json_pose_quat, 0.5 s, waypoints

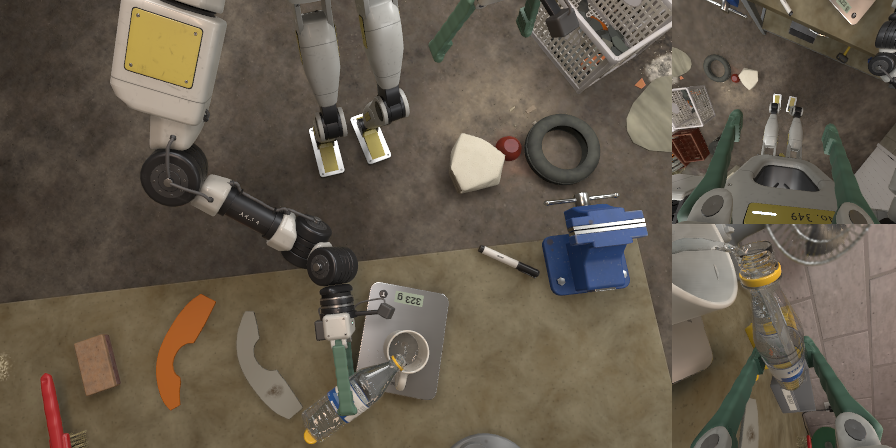R 827 -288 120, 98 -18 -8, 6 -15 99, 54. L 350 61 401, 0 0 -100, 0 -100 0, 124. Camera 676 -266 1045, -18 6 -98, 30 96 0
{"right": {"position": [0.827, -0.288, 0.120], "rotation": [0.488, 0.597, 0.431, 0.469], "gripper": 0.054}, "left": {"position": [0.350, 0.061, 0.401], "rotation": [0.000, -1.000, 0.000, 0.000], "gripper": 0.124}}

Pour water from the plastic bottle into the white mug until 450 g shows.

{"right": {"position": [0.827, -0.288, 0.123], "rotation": [0.497, 0.589, 0.433, 0.468], "gripper": 0.052}}
